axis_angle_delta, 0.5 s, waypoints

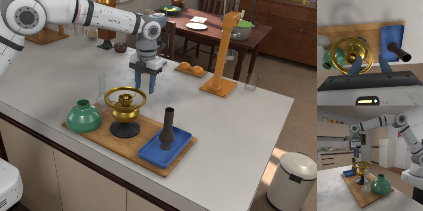R 581 -298 222, 0 0 -100, 0 -100 0, 48. Base. Camera -214 -780 734, 75 39 -53, 51 -86 8

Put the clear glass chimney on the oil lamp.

position: 3.5 18.7 -0.7; rotation: 0.97 0.22 0.07 0.4
